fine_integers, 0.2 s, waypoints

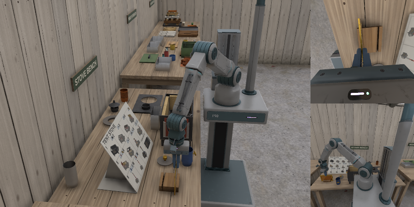R 573 -260 779, 0 0 -100, 0 -100 0, 3. Base. Camera 1687 -197 1625, -89 -12 -43, -13 99 -2
57287,-26047,77900,-31378,6,-54,337,0,0,0

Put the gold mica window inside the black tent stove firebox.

57304,-25949,80587,-31389,7,-64,36,-1,0,0
